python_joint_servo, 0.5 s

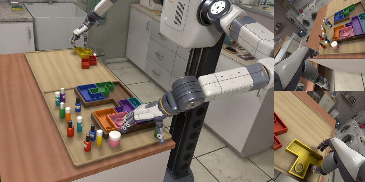R joints 70 87 -128 61 10 29 80, 352 -703 63, 0 1 -100, 100 6 0, 59, tips 15 10 125, 24 84 125, 7 84 125, -10 41 66, -21 39 60. L joints 38 81 -51 94 113 -53 -57, 479 420 198, 0 0 -100, -57 82 0, 96, tips 15 12 123, 21 -106 124, 4 -106 125, -13 -107 122, -28 -104 102. Torso joints 872. Base. Camera 854 953 715, -45 -74 -49, -88 46 12
right.servo_j([1.217, 1.520, -2.227, 1.064, 0.175, 0.515, 1.398])
right.gripper.move(0.059)
right.move_thumb(0.015, 0.010, 0.125)
right.move_index(0.024, 0.084, 0.125)
right.move_middle(0.007, 0.084, 0.125)
right.move_ring(-0.010, 0.041, 0.066)
right.move_little(-0.021, 0.039, 0.060)
left.servo_j([0.657, 1.411, -0.892, 1.648, 1.968, -0.928, -0.994])
left.gripper.move(0.096)
left.move_thumb(0.015, 0.012, 0.123)
left.move_index(0.021, -0.106, 0.124)
left.move_middle(0.004, -0.106, 0.125)
left.move_ring(-0.013, -0.107, 0.122)
left.move_little(-0.028, -0.104, 0.102)
torso.move(0.872)
base.move(0.000, 0.000, 0.000)

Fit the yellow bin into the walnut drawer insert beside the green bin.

right.servo_j([1.095, 1.466, -2.185, 1.011, 0.343, 0.530, 1.265])
right.move_middle(0.007, 0.085, 0.125)
right.move_ring(-0.010, 0.040, 0.066)
right.move_little(-0.021, 0.039, 0.059)
left.servo_j([0.657, 1.414, -0.892, 1.651, 1.970, -0.928, -0.994])
